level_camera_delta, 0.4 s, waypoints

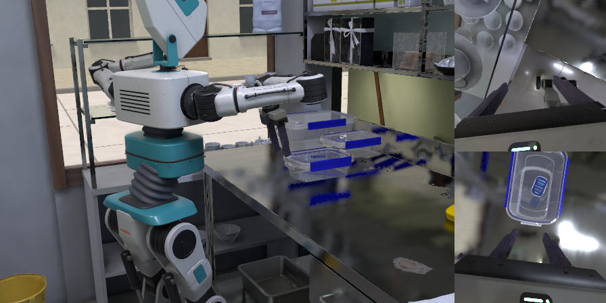R 189 474 1822, 24 97 10, 39 0 -92, 70. L -250 399 2158, -1 100 0, 81 1 -58, 125. Camera 592, -1 25 97, 100 3 0

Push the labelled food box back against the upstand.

R517534507500499501500 L500500500
